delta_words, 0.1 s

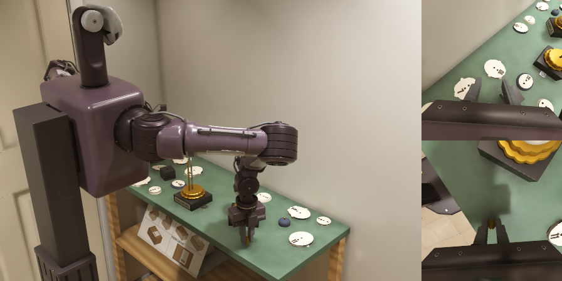R 86 922 1267, 0 100 -1, 93 0 36, 15. L -184 831 1809, 65 75 -12, -17 0 -99, 42. Base. Camera 948, -1 41 91, 100 3 0

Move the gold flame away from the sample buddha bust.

R left 1 down 9 tipaway 0 close 15 L right 0 tipaway 0 B500500500
